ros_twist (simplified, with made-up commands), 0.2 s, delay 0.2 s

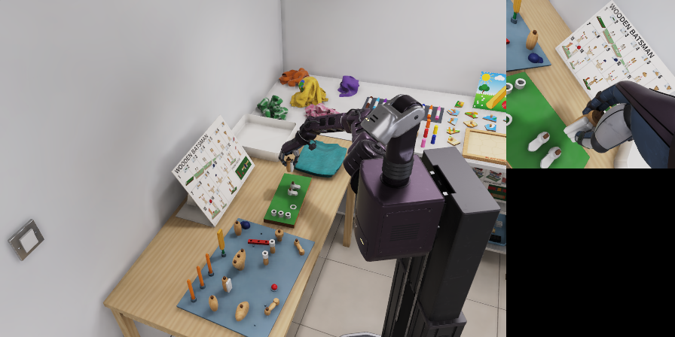R 215 -654 182, 0 0 -100, 99 -16 0, 22, tips 13 22 104, 20 57 105, 6 57 105, -9 36 47, -18 35 43. Base. Camera 392 758 1335, -1 -77 -63, -99 8 -8

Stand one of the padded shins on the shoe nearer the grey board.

twist: {linear: {x: 0.001, y: -0.004, z: -0.094}, angular: {x: 0.00, y: 0.00, z: 0.00}}
gripper: {position: 0.007}
thumb: {thumb_x: -0.007, thumb_y: 0.005, thumb_z: 0.000}
index: {index_x: 0.000, index_y: 0.000, index_z: 0.000}
middle: {middle_x: 0.000, middle_y: 0.000, middle_z: 0.000}
ring: {ring_x: 0.000, ring_y: 0.000, ring_z: 0.000}
little: {little_x: 0.000, little_y: 0.000, little_z: 0.000}
cmd_vel: {linear: {x: 0.000, y: 0.000}, angular: {z: 0.00}}
